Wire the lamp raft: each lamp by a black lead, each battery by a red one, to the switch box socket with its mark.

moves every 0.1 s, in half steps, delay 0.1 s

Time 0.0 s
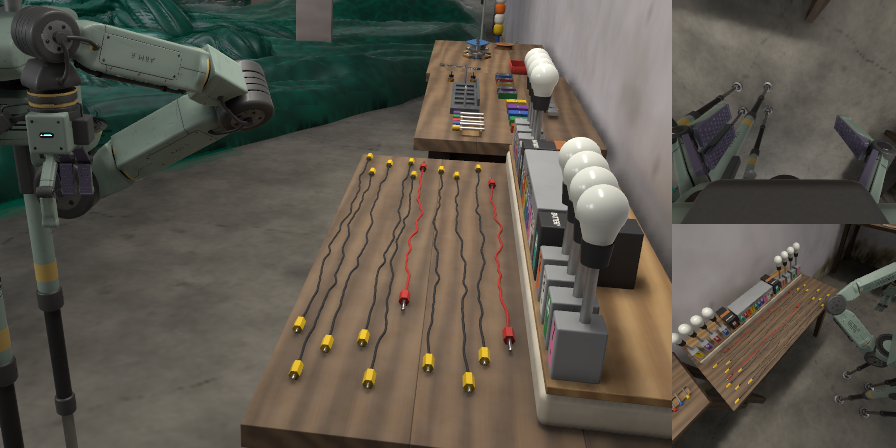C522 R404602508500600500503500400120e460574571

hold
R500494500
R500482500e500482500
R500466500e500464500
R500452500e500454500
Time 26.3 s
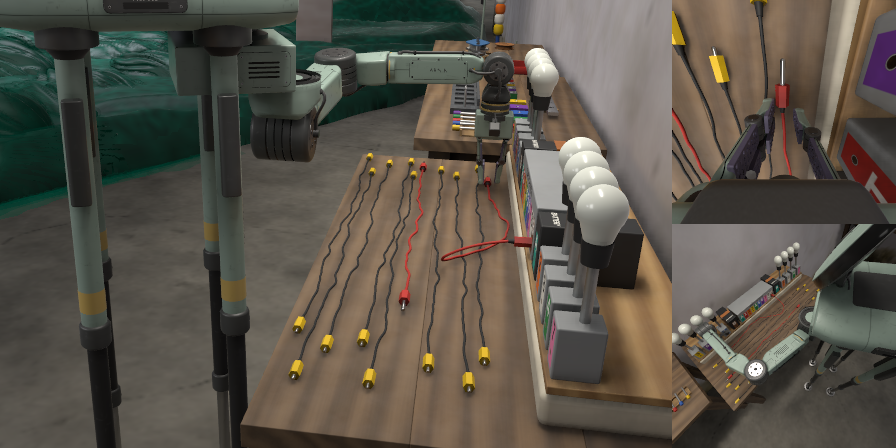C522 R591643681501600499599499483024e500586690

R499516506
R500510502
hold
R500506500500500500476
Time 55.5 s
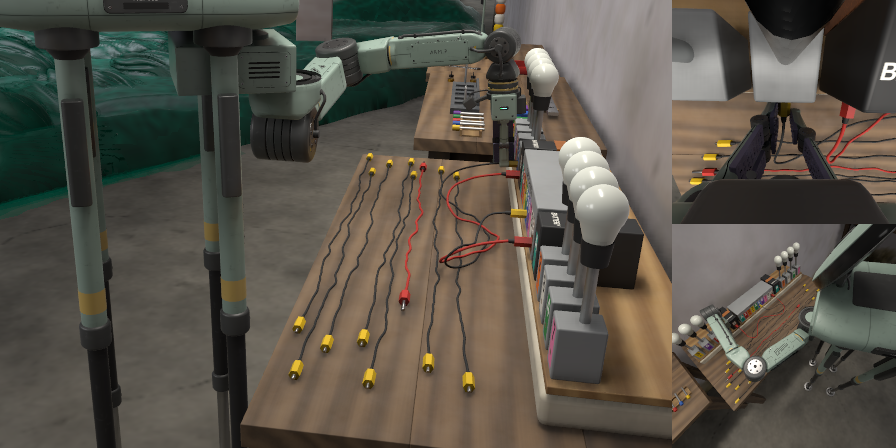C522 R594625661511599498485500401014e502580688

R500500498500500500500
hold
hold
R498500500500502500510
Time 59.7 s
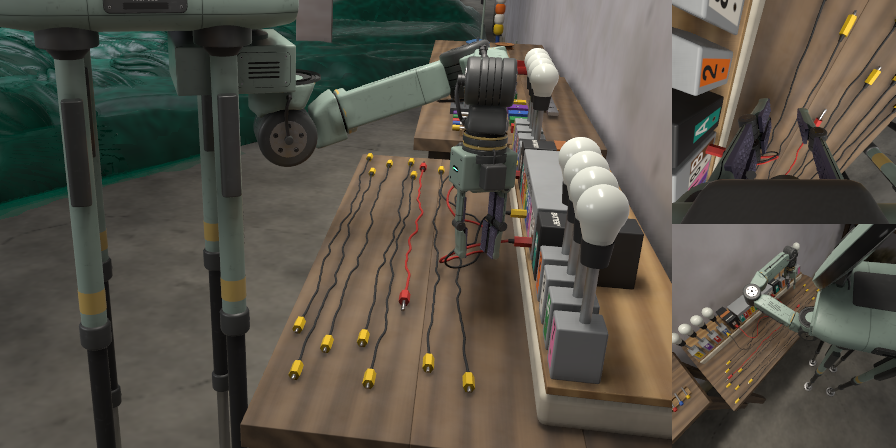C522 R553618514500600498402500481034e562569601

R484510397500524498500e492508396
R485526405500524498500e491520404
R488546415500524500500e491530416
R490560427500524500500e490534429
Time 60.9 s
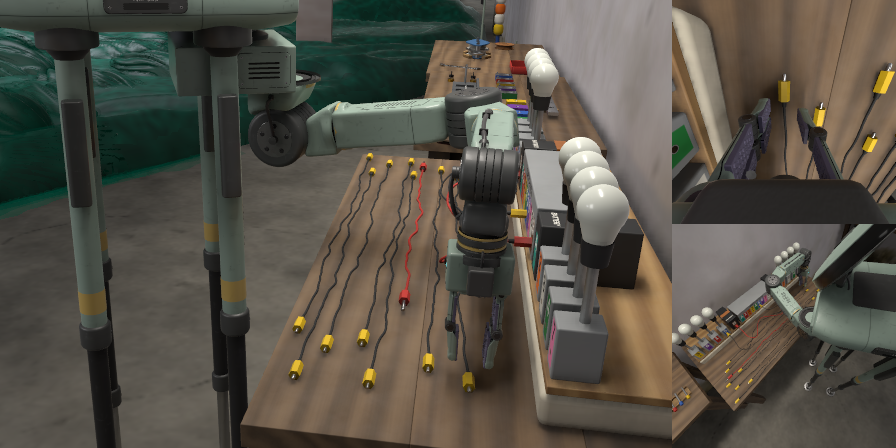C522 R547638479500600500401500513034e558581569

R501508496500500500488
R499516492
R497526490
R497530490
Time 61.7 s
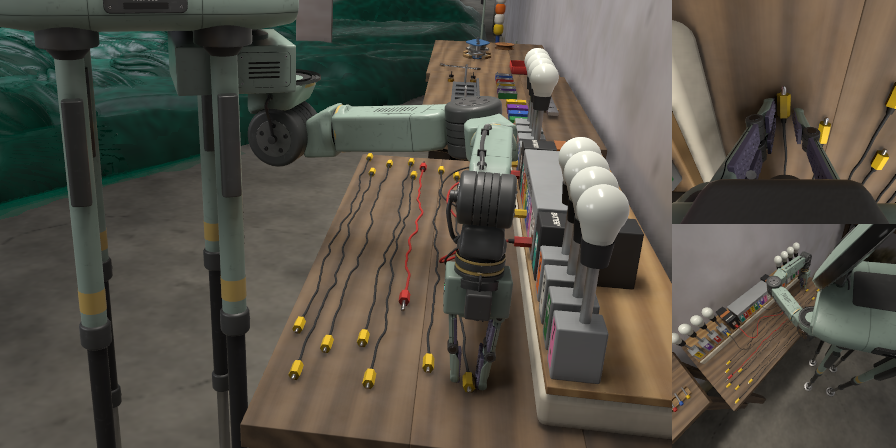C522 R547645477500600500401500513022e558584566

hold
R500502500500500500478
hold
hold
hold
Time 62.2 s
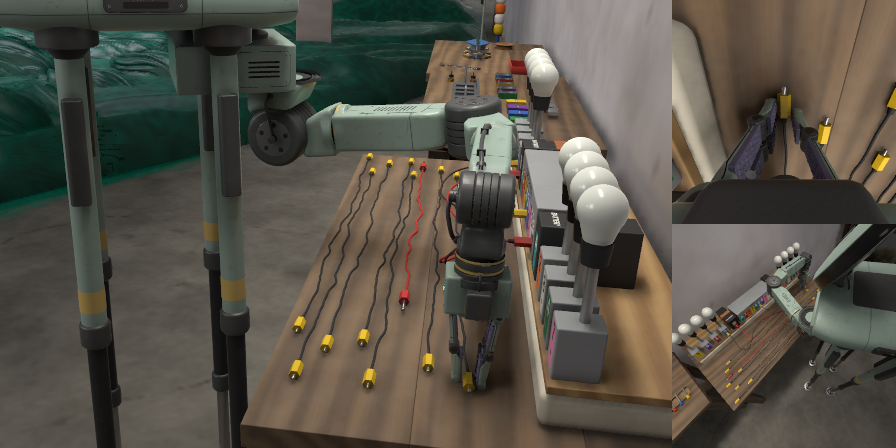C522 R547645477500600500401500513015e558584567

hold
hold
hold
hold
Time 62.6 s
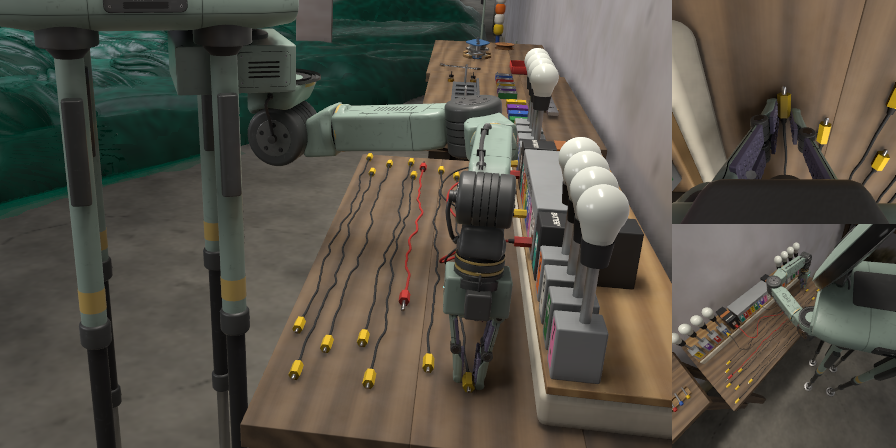C522 R547645477500600500401500513014e558584567

hold
hold
R500490502
R501478508500498500500
R505456522500492500500
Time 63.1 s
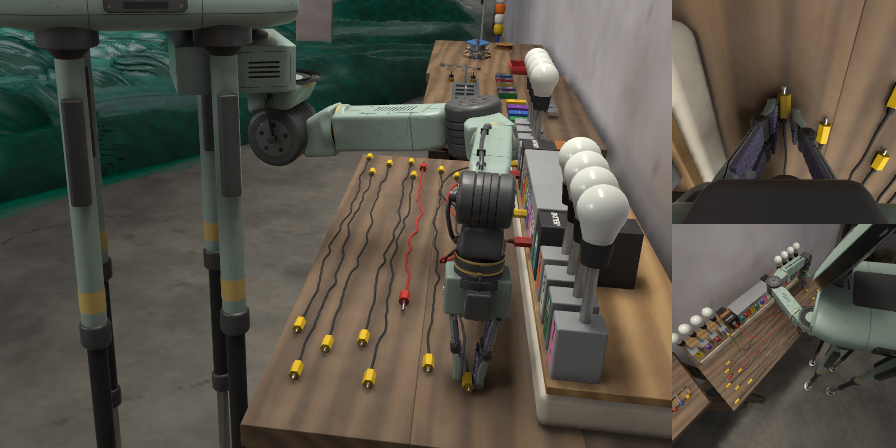C522 R547644477500600500401500513014e558583567

R507436537500486500500
R510424555500480500500e509452551
R511422569502474500500e509450563
R513428579502468500500e508454574
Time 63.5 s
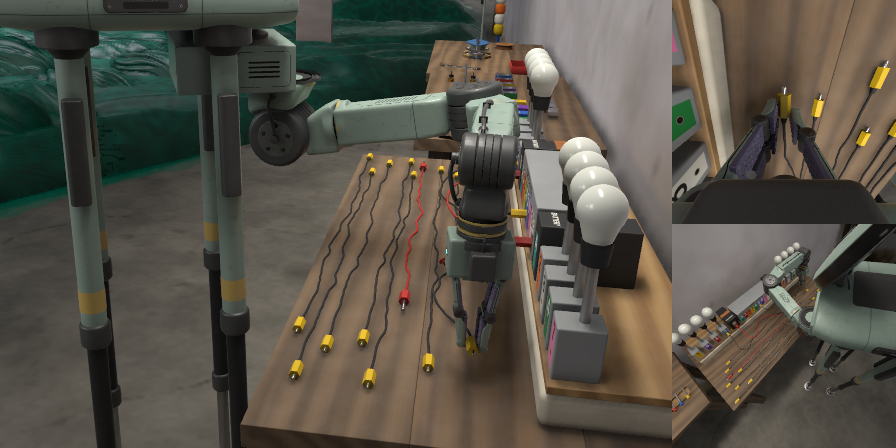C522 R548631486501600499400501501014e560574578

R514440585502468502500e507462580
R517460593502468502500e508474590
R518480601502468502500e506482600
R519492610502468502500e501486611
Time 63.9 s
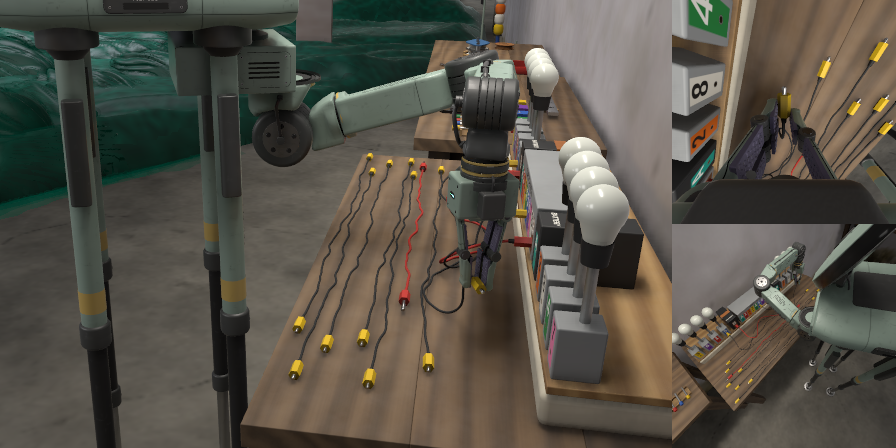C522 R552619505501600500403501477014e562568597

R520496614502468502500
R517498611500468500500
R519500610502468500500e481496612
R519498610502468502500e472494609
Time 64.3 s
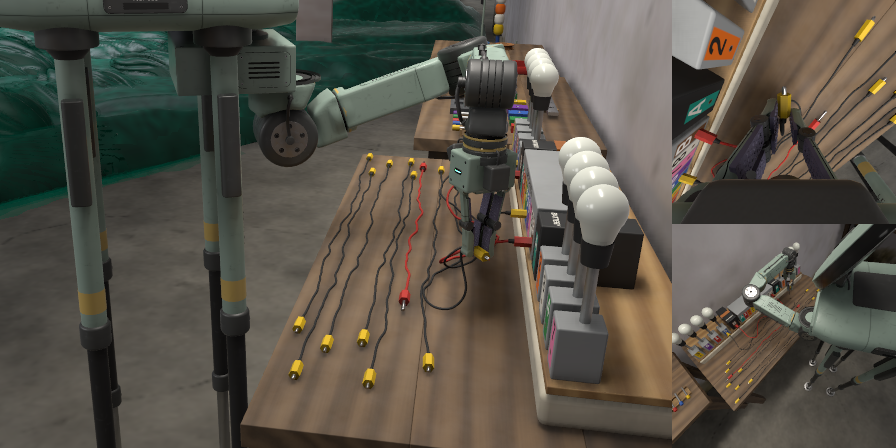C522 R555619529501600499411500455014e560567622

R519496612502468502500e464496610
R519498610500468502500e460506606
R519498610500468502500e451506603
R519498612502468502500
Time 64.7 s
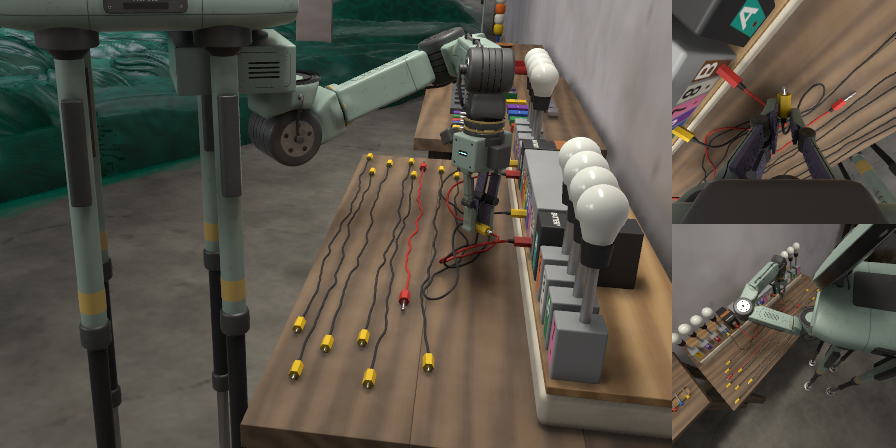C522 R560618553500600500424500435014e551567645

R519498612502468500500
R519498612502468500500
R517498609502468500500e430508580
R519498608502468502500e427506572
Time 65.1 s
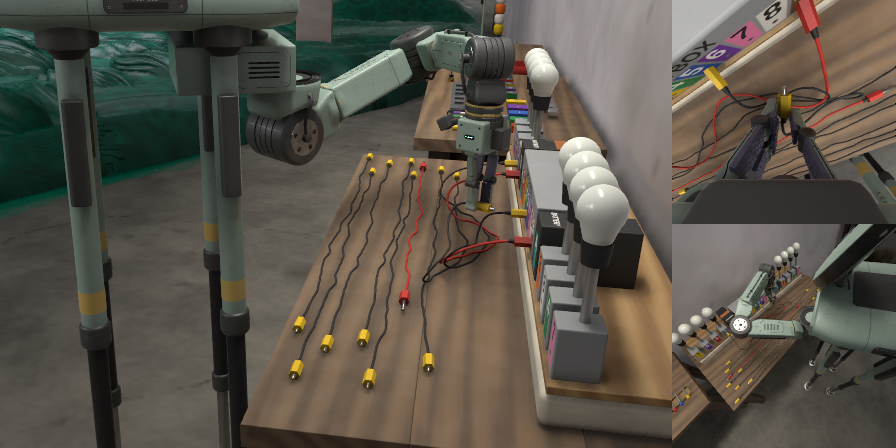C522 R564617577500600500441500419014e537570665

R519498610502468502500e426510567
R521498610500468500500e425514561
R522502606500468500500e432514550
R531514597502468500500e447516538
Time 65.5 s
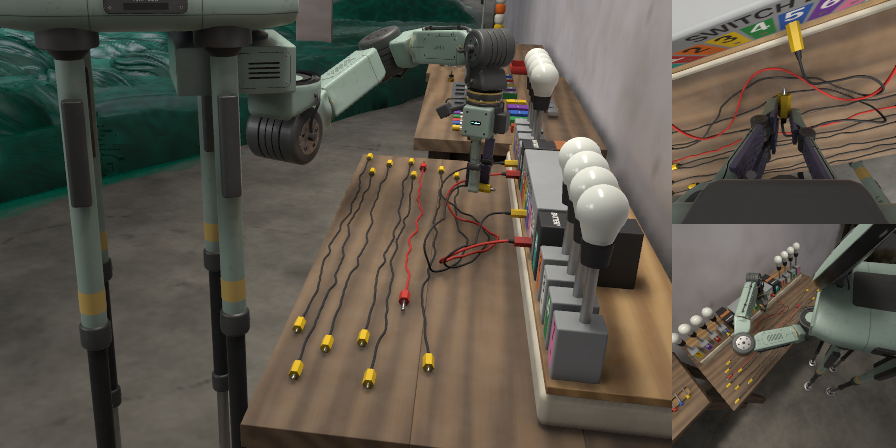C522 R568617600500600500462499407014e521573678

R542526583502470500500e465518525
R544534559502478500500e485516512
R541534537502484500500
R531526518502490498500
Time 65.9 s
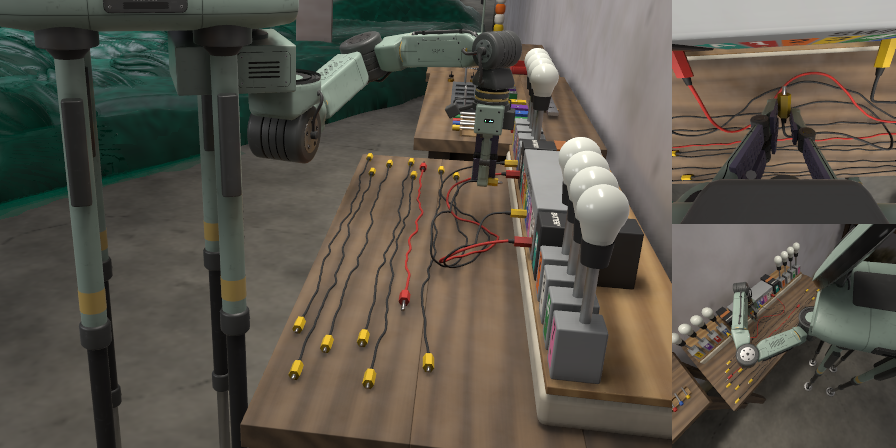C522 R576623616499600500481500402014e516577682

R517514506
R506506499
hold
hold
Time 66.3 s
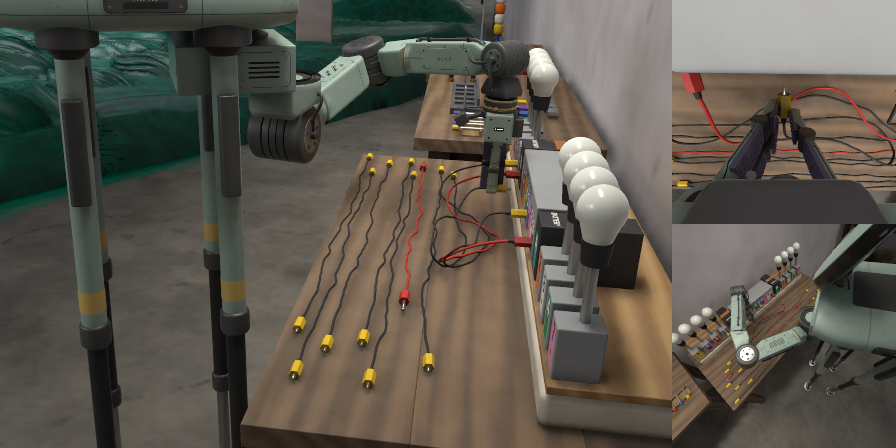C522 R579626618500600500484500401014e517578682

hold
hold
hold
hold
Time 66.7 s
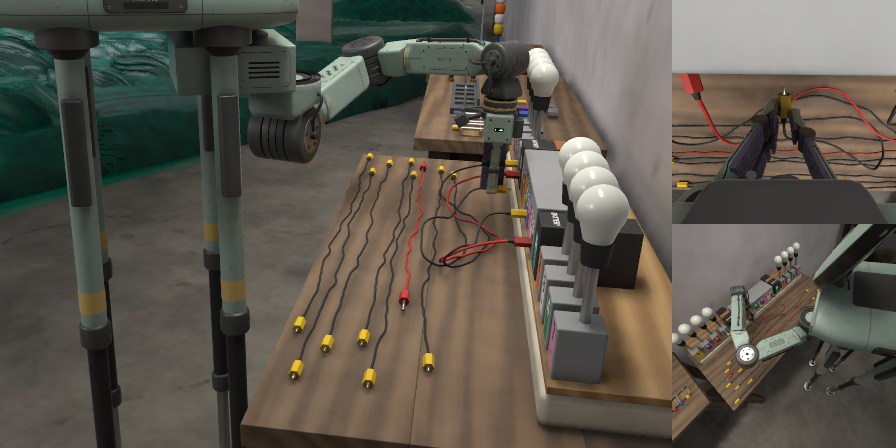C522 R579626618500600500484500401014e517578682

hold
hold
hold
hold
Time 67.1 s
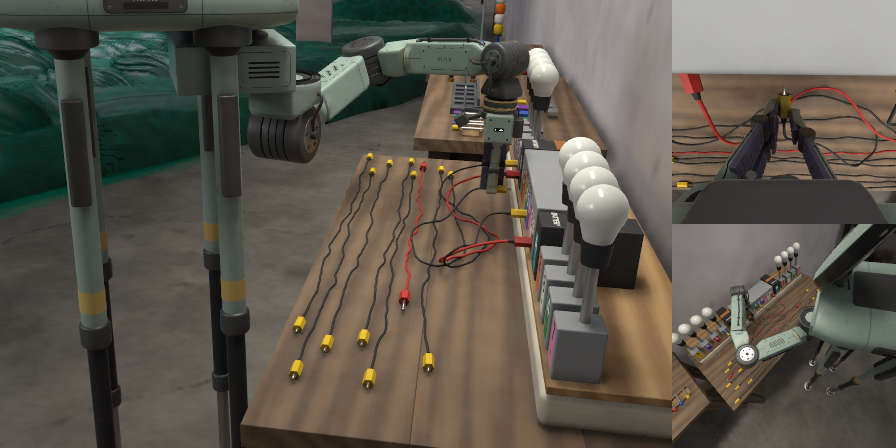C522 R579626618500600500484500401014e517578682

hold
hold
hold
hold
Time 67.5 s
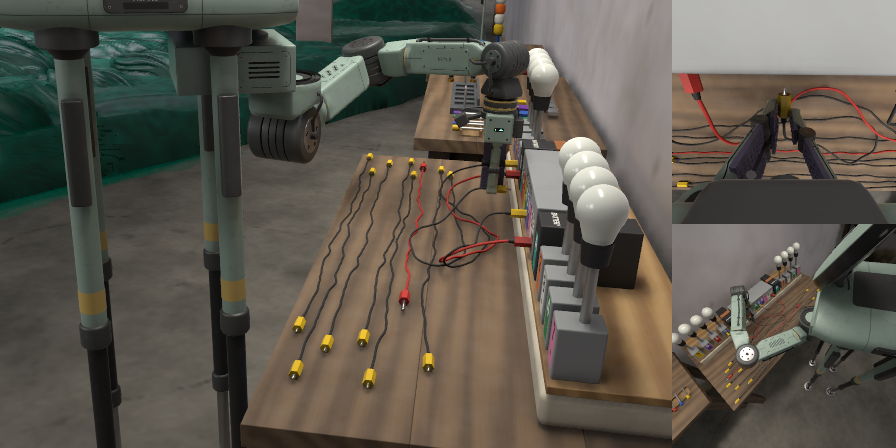C522 R579626618500600500484500401014e517578682

hold
R510500499
R518500498500498500500
R522500497
R520498497
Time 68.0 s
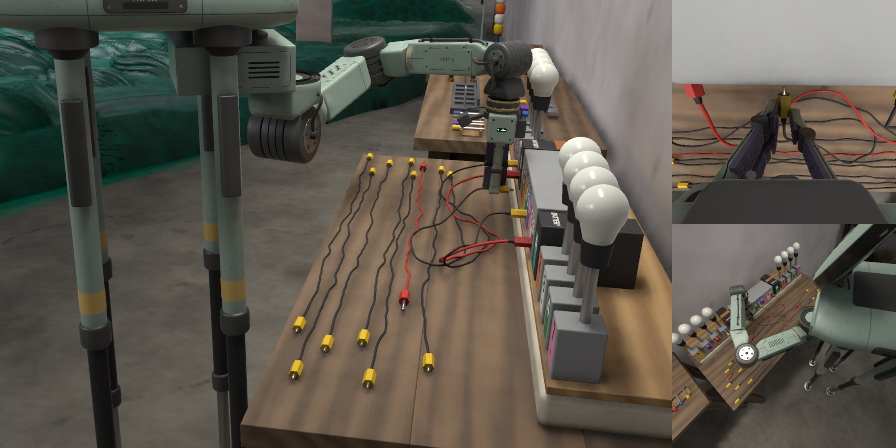C522 R582626617499600500485500401014e519578680

R518498498
R518500496
R518500496
R520500495
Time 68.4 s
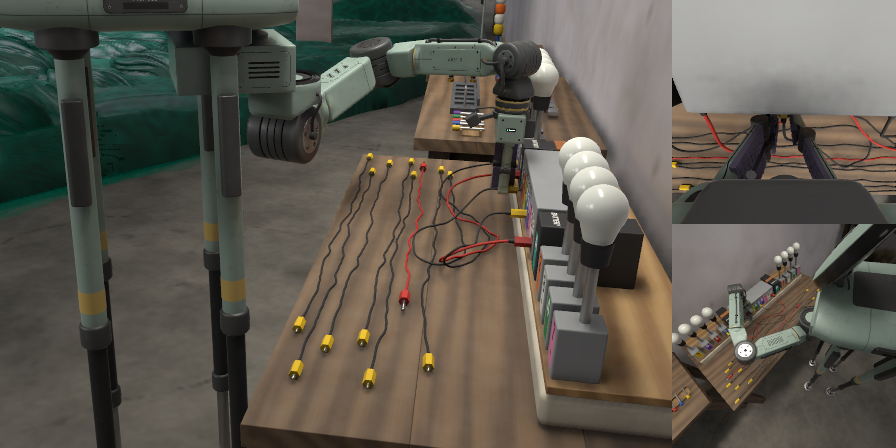C522 R585626617499600501485500401014e522578679

R524500495
R525502495
hold
hold
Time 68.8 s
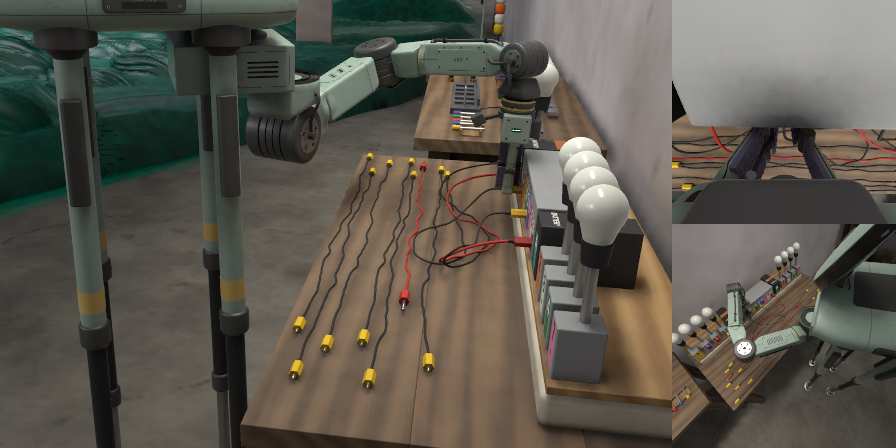C522 R587625616497600501485501401014e524578677

hold
R518500496
R512500496
R502500500e489496506
R498500500e487498508
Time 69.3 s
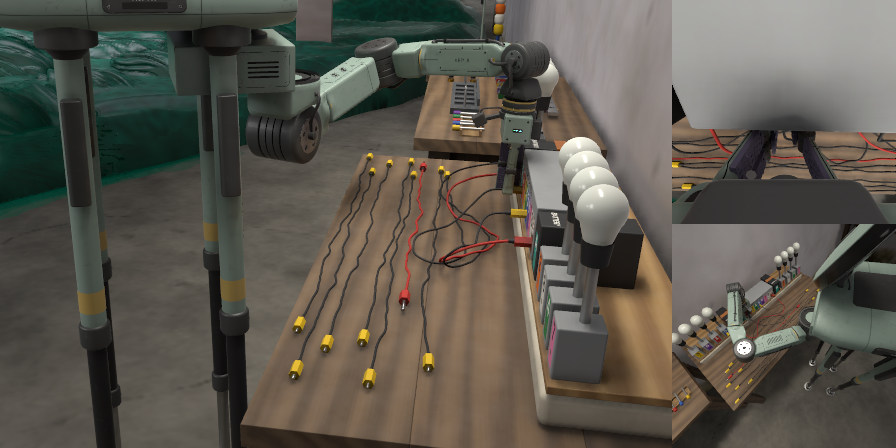C522 R587626616498600501485501401014e524578678

R498500500e491498505
hold
hold
hold
R498500500500500500510
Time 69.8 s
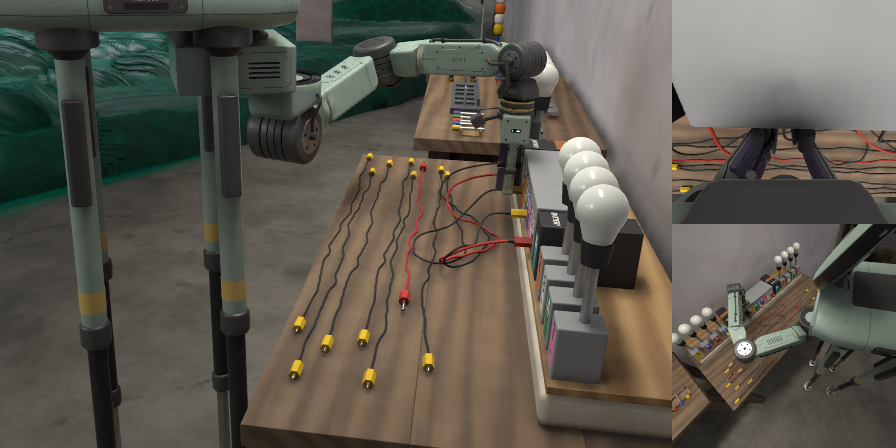C522 R587626616499600500485500401014e523577678

R498500500500500500507
hold
hold
hold
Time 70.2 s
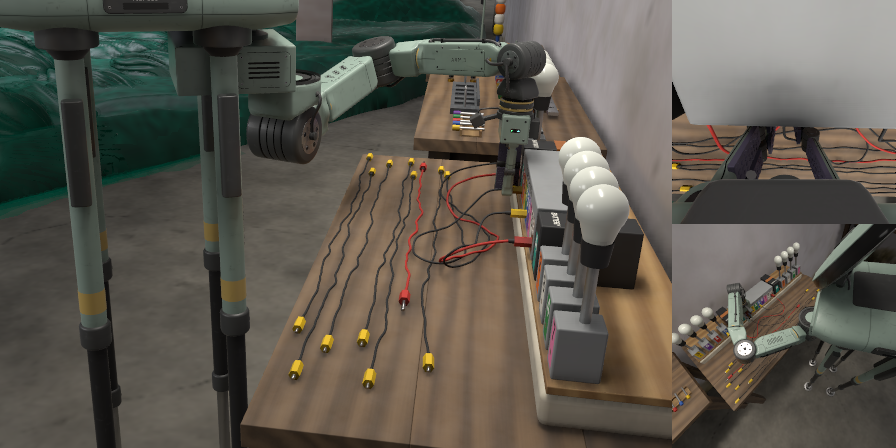C522 R586626617499600500485500401021e522577678

hold
R500486500
R498472500
R491456505500496500500
R482448515500492500500
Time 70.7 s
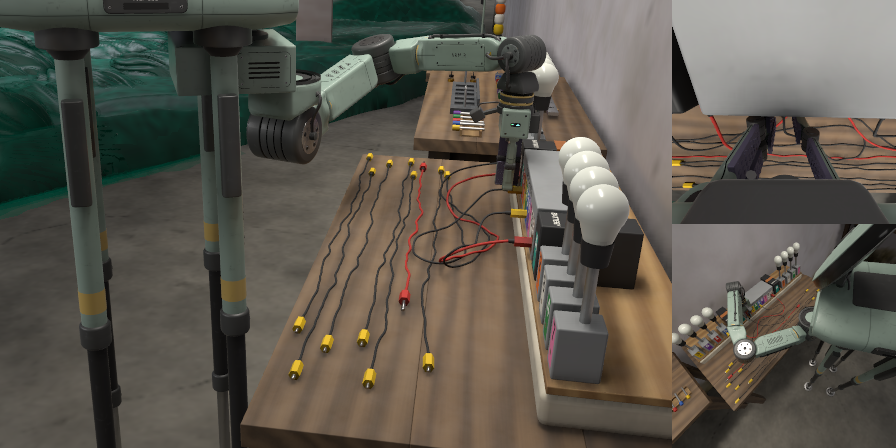C522 R586620617500600500486500401021e522575678

R464454531500482498500
R448468547500474498513e431482530
R439480559500466498500e416486534
R442488564500464500500e414492532
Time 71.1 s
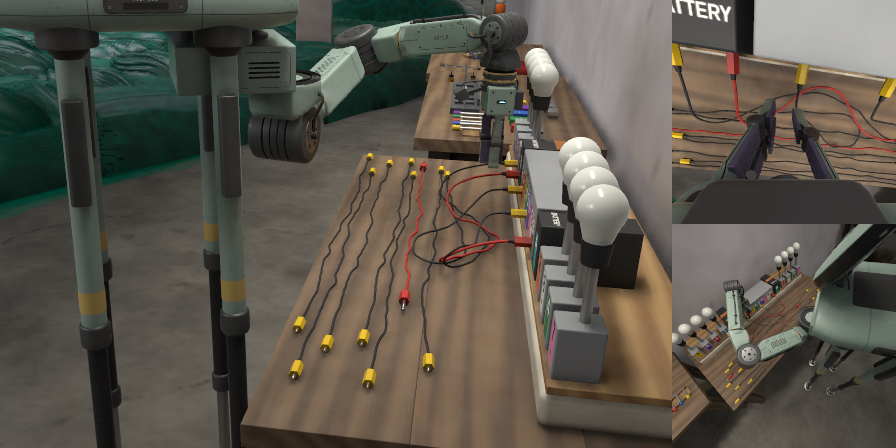C522 R576612626501600500504500400024e508571684

R455498569500462500500e421502527
R471504572500462500500e430506522
R486508573500462498500e443504514
R496512575502462498500e453504510
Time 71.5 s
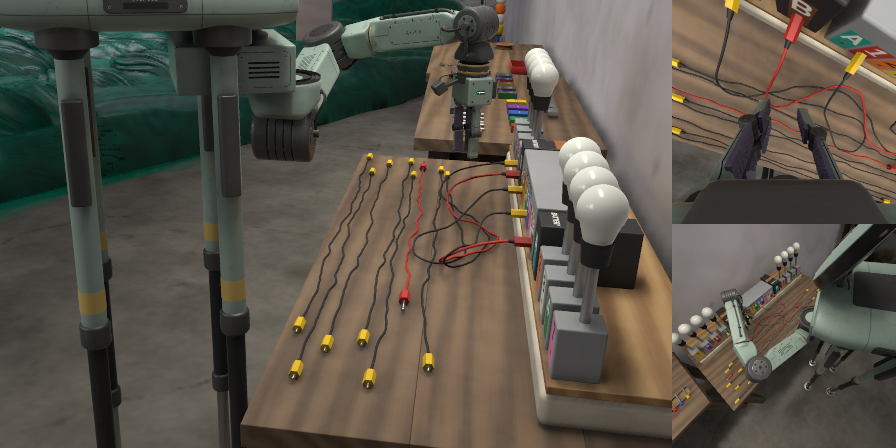C522 R569613641503600500532499405034e493572688

R500514577502462500500e461504507
R500514577502462500500e464502505
R500512575502462498500
R498512575502462498500
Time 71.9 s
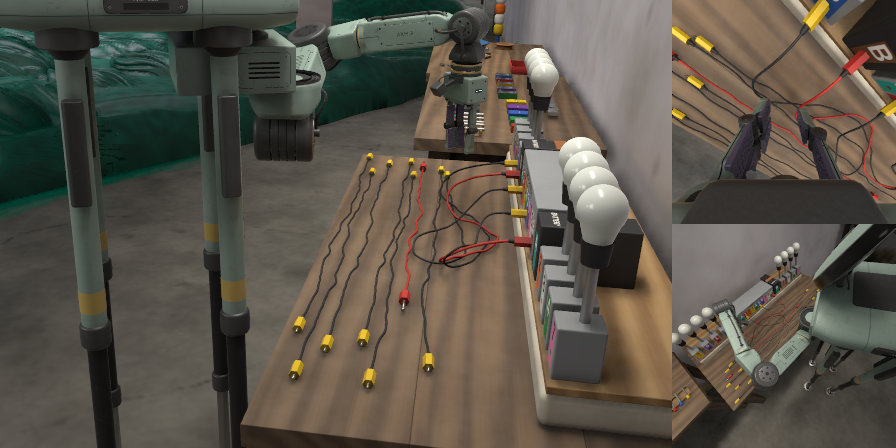C522 R569616657503600502557500418034e485573690

R498514577502462498500
R500516575504464497500e476500501
R500522571504462497500
R499532565504462499500
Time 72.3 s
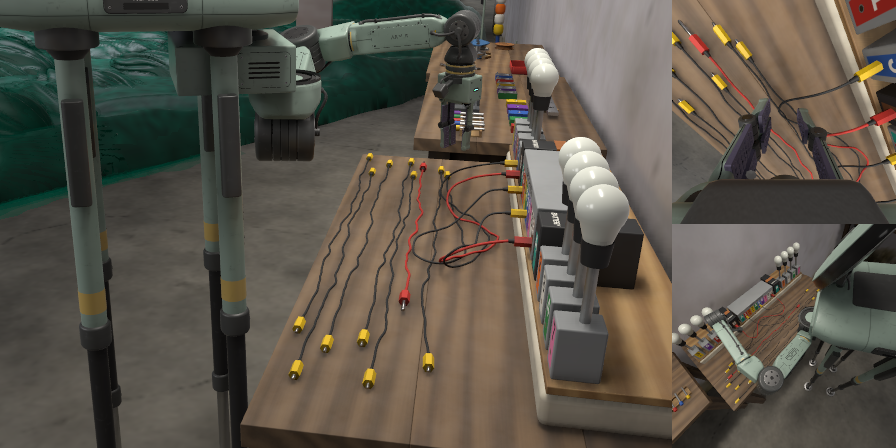C522 R568619674504600504578500437034e479574690

R500544559502462500500
R499552553502462498500
R499554549504462497500e490514503
R501550538504464499500
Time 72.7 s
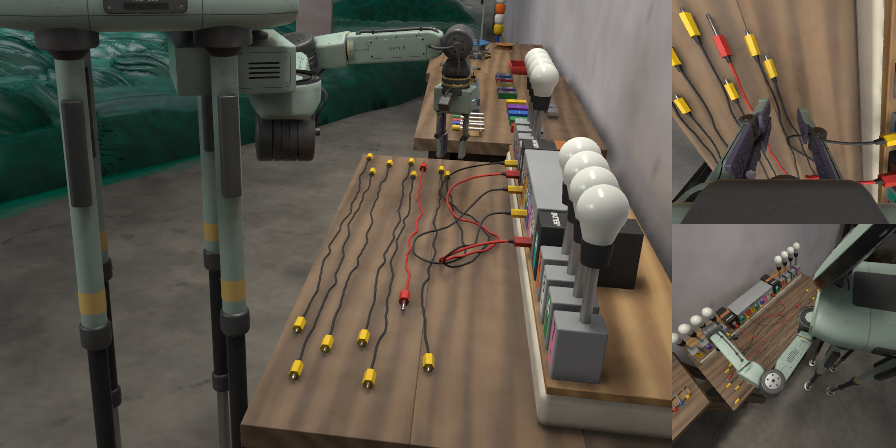C522 R568630685503600507593500462034e477579691

R502542528504464499500
R501534520504466499500
R500524514502474500500
R501514506500484498500
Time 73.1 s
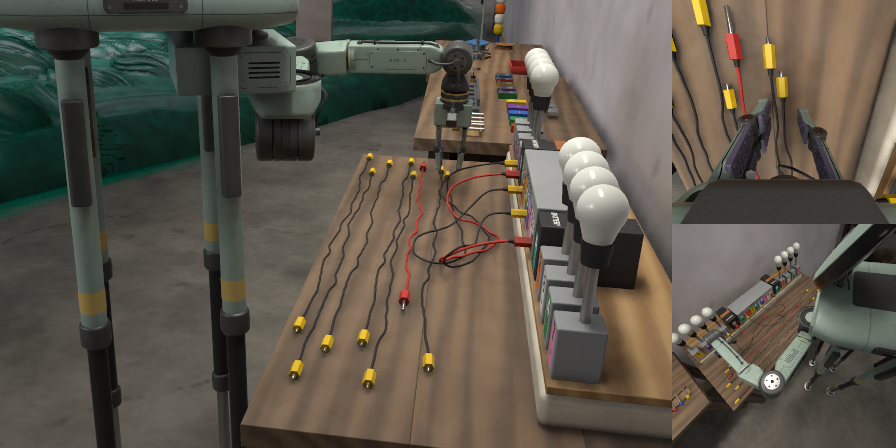C522 R568637690501600509599501485034e478581692

R500506502500492498500
hold
hold
R500500500502500500488
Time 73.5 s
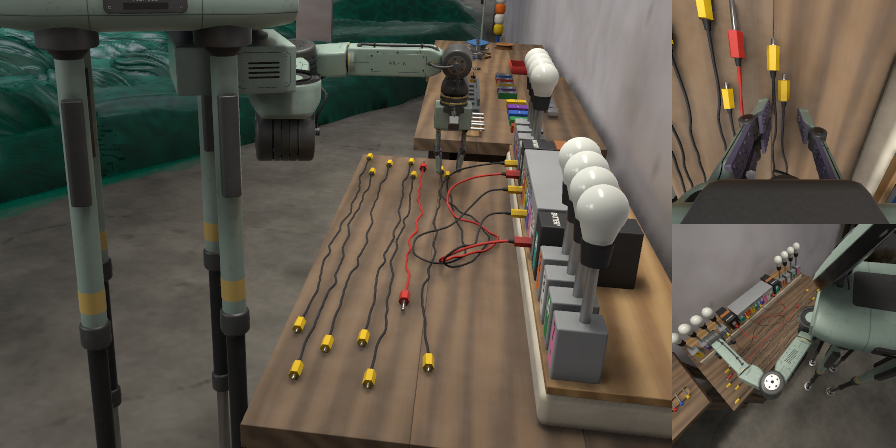C522 R568638691501600509599500489034e477581692

hold
hold
hold
R500500500498500500500
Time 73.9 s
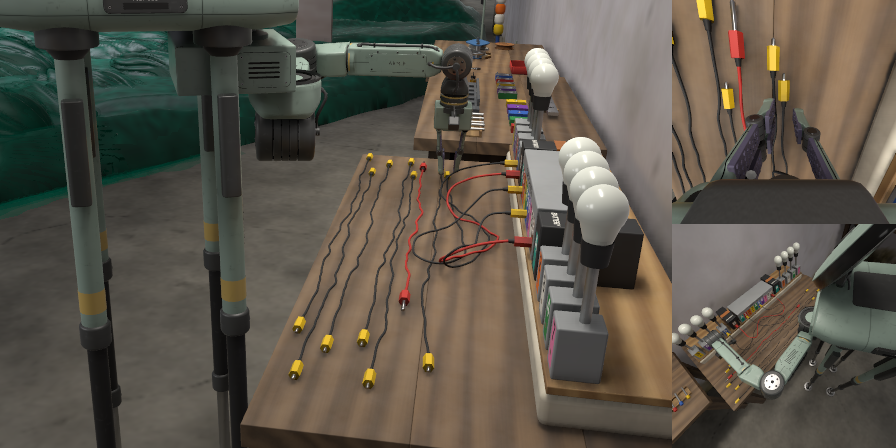C522 R568638691501600510599500489022e477581692

R501506506494500501500
R501514510490498501500
R502524514488496502500
R502528514488496502500
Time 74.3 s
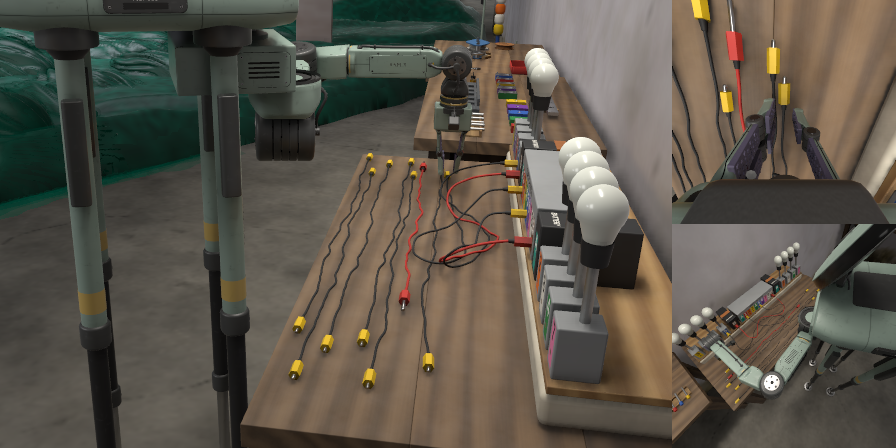C522 R568641692500600504600500490022e478584693

R501524510492496501500e504512501
R501516504
R500508500500500500500
hold
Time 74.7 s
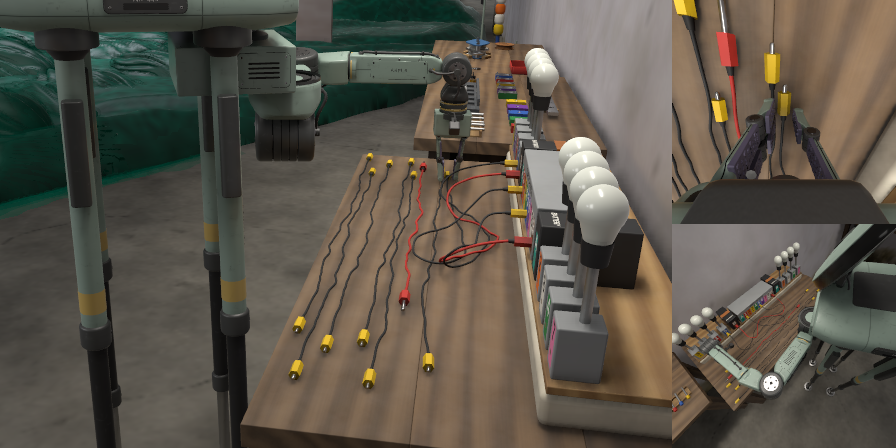C522 R569644694500600500600500492022e478586693

R500502500500500500478
hold
hold
R500502500
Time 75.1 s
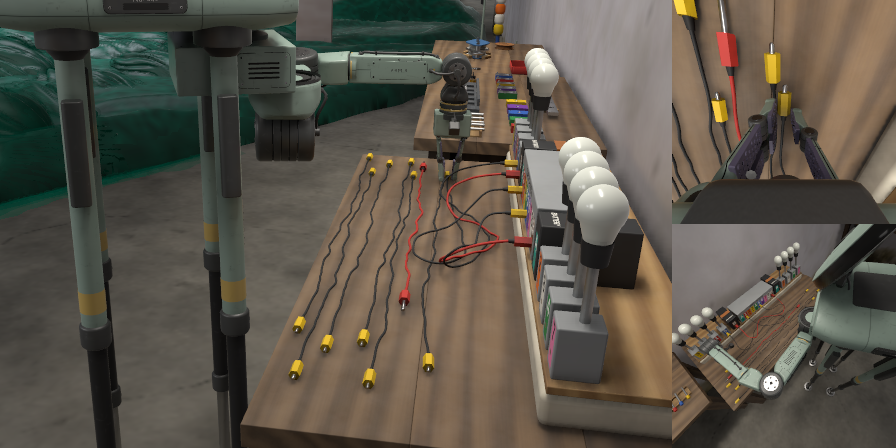C522 R569645694500600500600500492015e478586693

hold
hold
hold
hold
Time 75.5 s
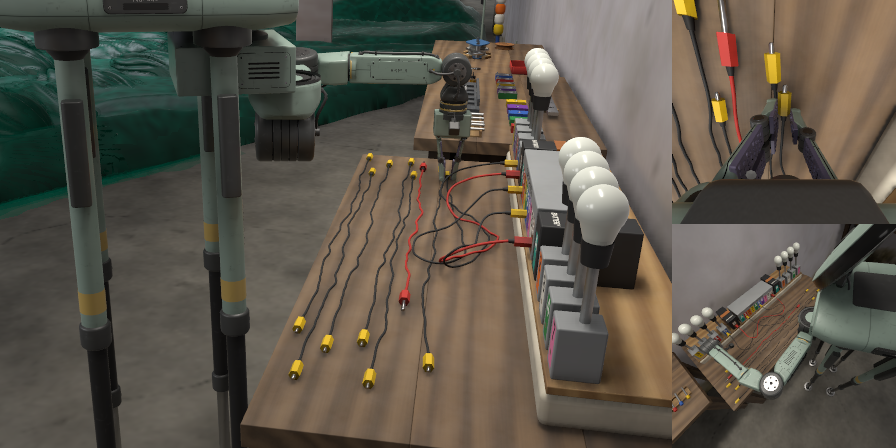C522 R569645694500600500600500492014e478586693

hold
hold
R500496500
R502492500
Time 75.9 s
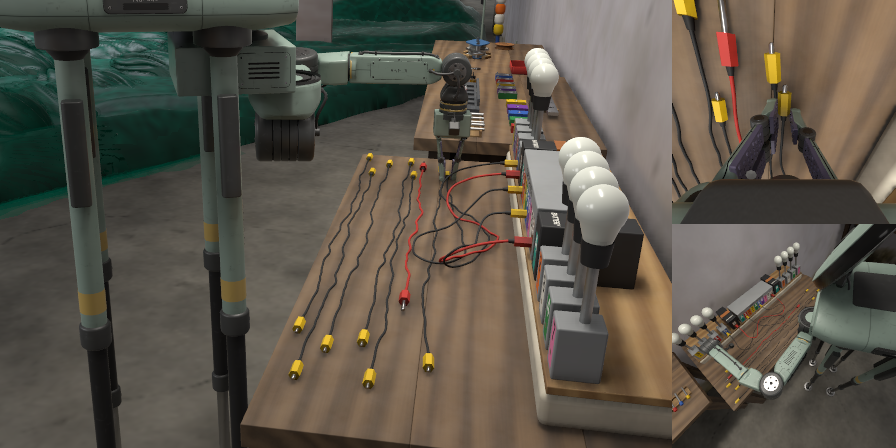C522 R569644694500600500600500492014e478586693

R510494499
R516500498
R512506500
R506508501500500500510
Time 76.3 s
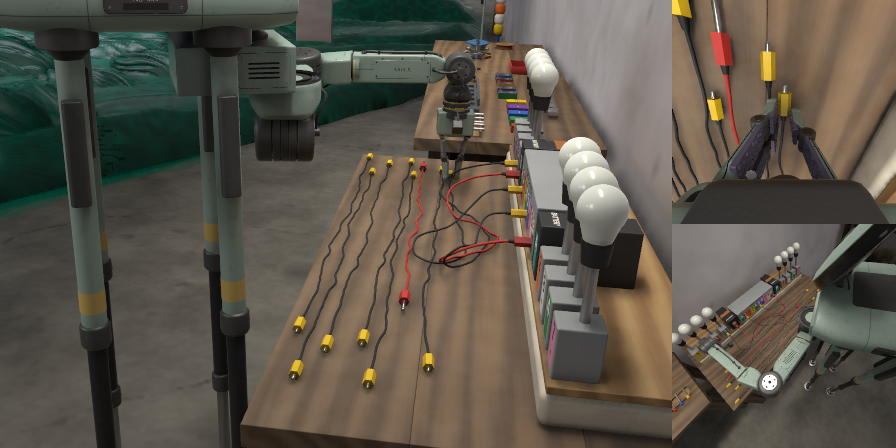C522 R571644694500600500600500492014e481586693

R502504500500500500506
hold
hold
hold
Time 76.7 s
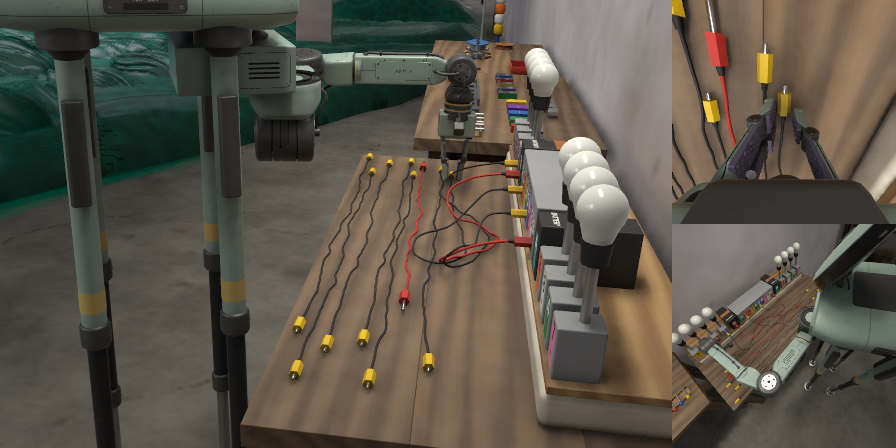C522 R571645694500600500600500492021e481587693

R500500500506500499500
R500502500510500499500
R500502498512500498500
R500502498512500498500
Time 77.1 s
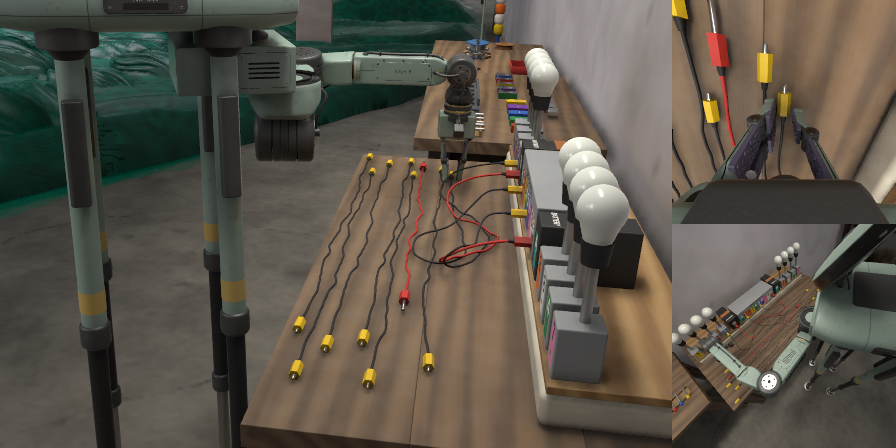C522 R571645693500600506600500492020e481585693

hold
hold
hold
R500504500502500500479
hold
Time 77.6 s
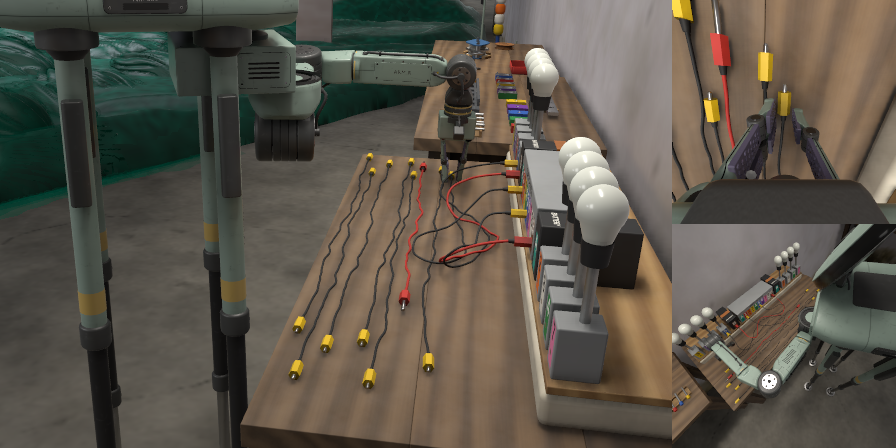C522 R571645693501600509600500492020e481585692

hold
hold
hold
hold
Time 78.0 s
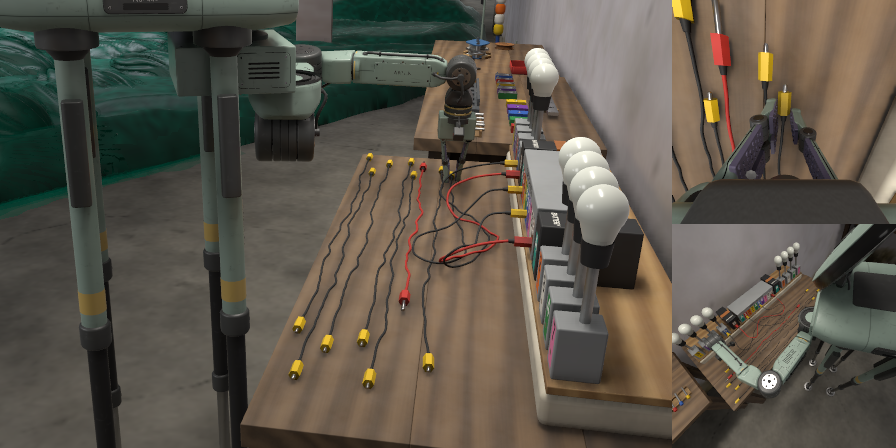C522 R571645693501600510600500492015e480585692

hold
hold
hold
hold
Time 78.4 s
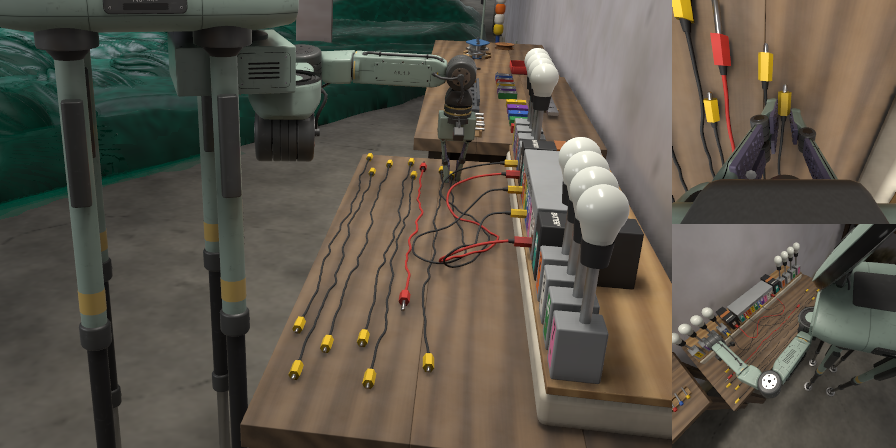C522 R571645693501599510600500492014e480585692

R502492498
R501482494498502500500
R501468490500508500500e502482498
R501462490500514500500e499476496
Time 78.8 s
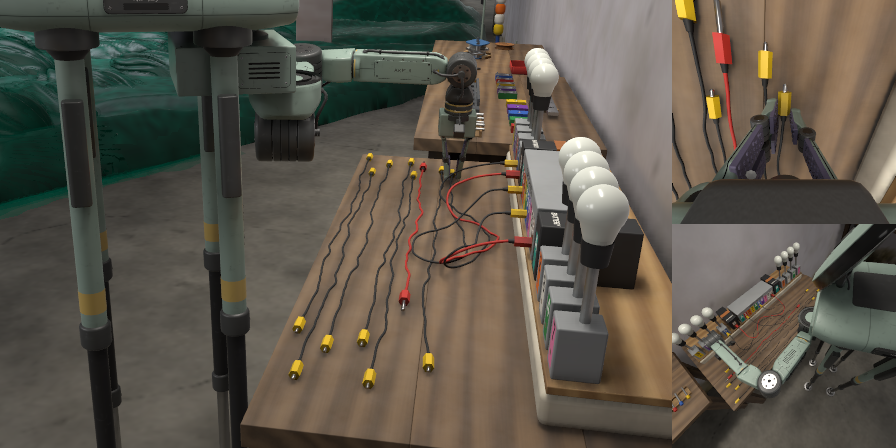C522 R571641692501600510599500489014e480583692

R502464488500522500500
R505470489500530500500
R505472489500534500500
R505476489500536500500
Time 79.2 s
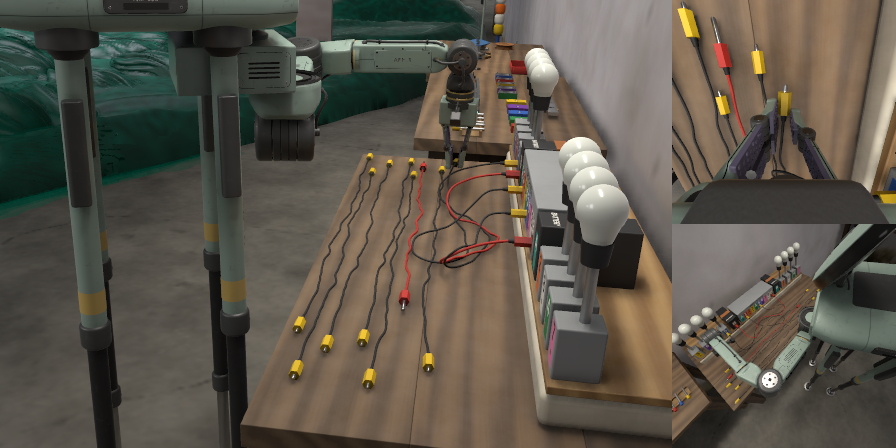C522 R572634690503600509595500470014e480580692

R505476489500538500500
R505476489500536500500e502490498
R505474489500536500500e502488498
R505474491500536500500e500490498
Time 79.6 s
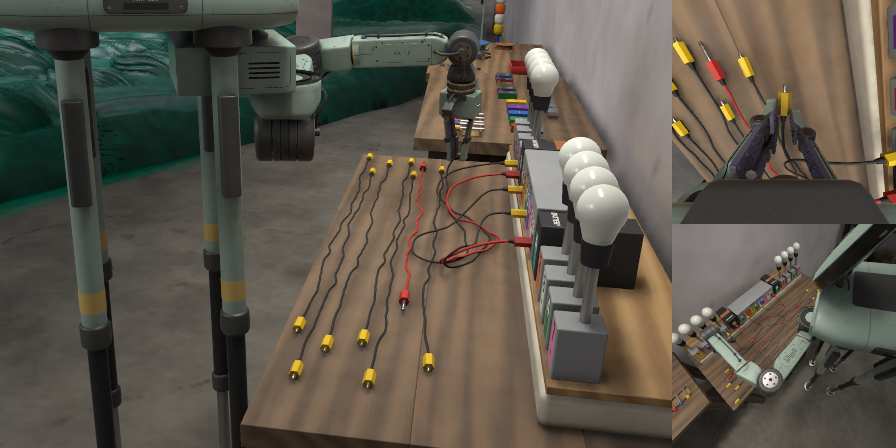C522 R573629687506599508583500445014e480579691

R505476491500536500500
R505476491500536500500
R507474489500536500500
R507474489500536500500
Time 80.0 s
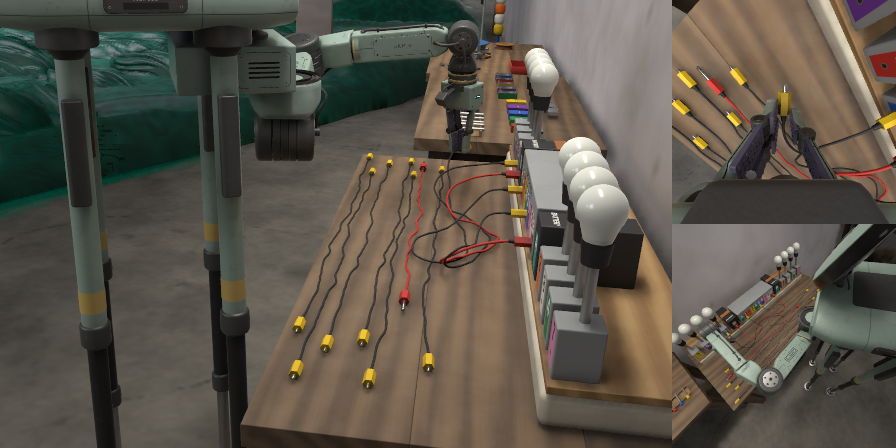C522 R574624685508599507566500425014e481578691

R507478489502538500500
R507484491500536500500
R513490492500536500500e510498499
R519498493500536500500
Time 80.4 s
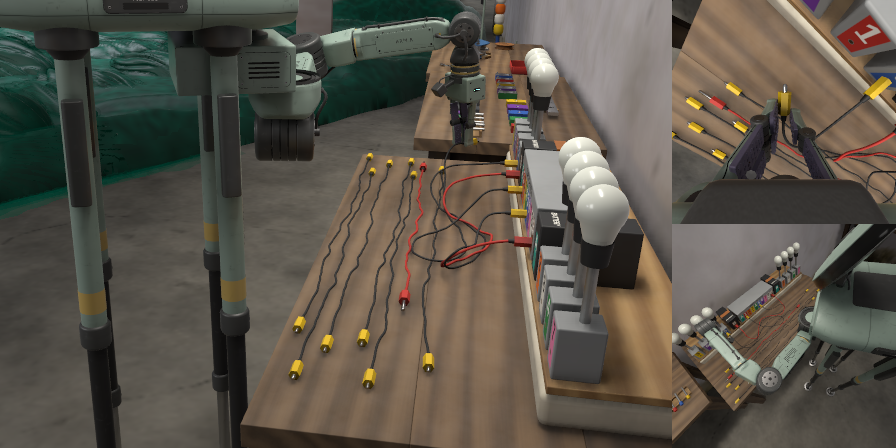C522 R576620683509599505543500410014e483578691

R523504493500536500500
R525508491500536498500
R523510493500536498500
R525510493500536500500
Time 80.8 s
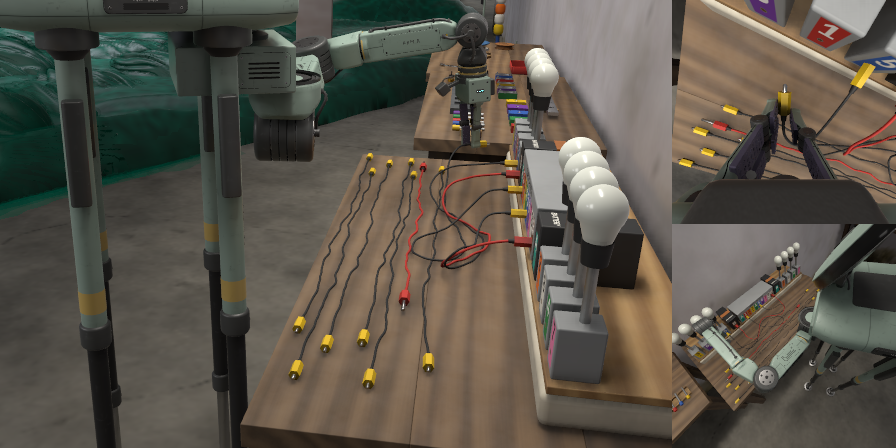C522 R581621682511599502517500401014e487581691

R525508493502536500500e524508499
R525510493502534498500e520502497
R521512493500528498500e518504498
R520512495500520500500e520508497
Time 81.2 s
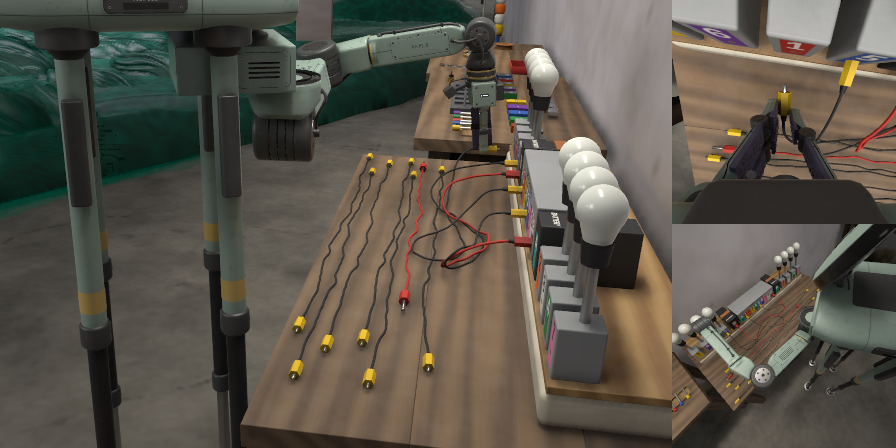C522 R586623680511599499492500400014e492582691

R516510496
R510508499
R504504501500500498500
R502502500
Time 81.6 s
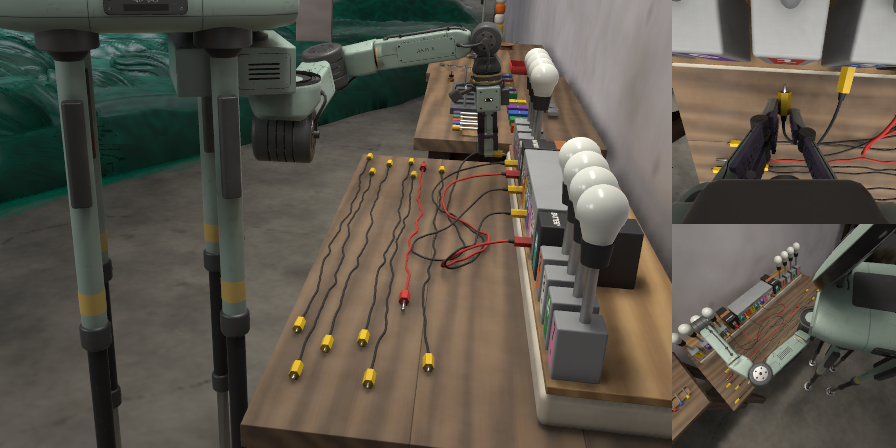C522 R589625680511599499488500401014e494584691

hold
hold
hold
R510500499500502502500
R520500497
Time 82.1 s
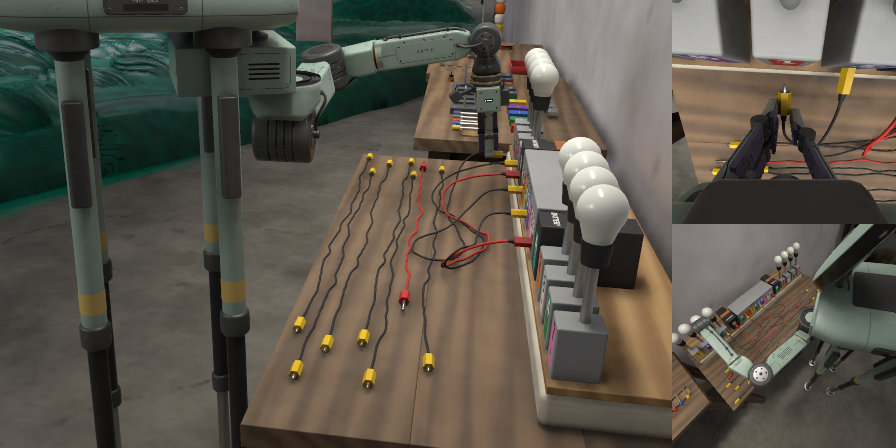C522 R589625680512599499488500401014e495584690

R522500497
R520500497
R518500496
R518500496
